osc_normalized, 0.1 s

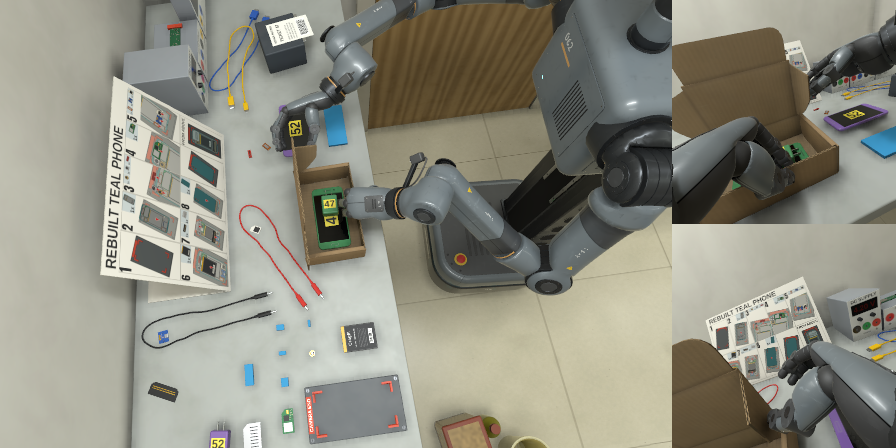R 682 19 982, 25 82 -51, 96 -29 0, 45, tips 16 17 124, 26 79 125, 6 79 125, -16 80 121. L 554 118 911, 19 -41 -89, -98 -8 -17, 0, tips 17 -38 123, 24 -51 125, 6 -51 123, -13 -49 121. Base. Camera 584 503 1792, 2 -34 -94, -100 6 -4

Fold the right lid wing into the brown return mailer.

[0.005, 0.069, 0.003, 0.003, 0.004, 0.007, -0.05, 0.000, 0.000, 0.000, 0.000, 0.000, 0.000, 0.000, 0.000, 0.000, 0.000, 0.000, 0.000, 0.000, 0.000, 0.000, 0.000, 0.000, 0.000, 1.00, 0.000, 0.000, 0.000, 0.000, 0.000, 0.000, 0.000, 0.000, 0.000, 0.000, 0.000, 0.000, 0.000, 0.000, 0.000]
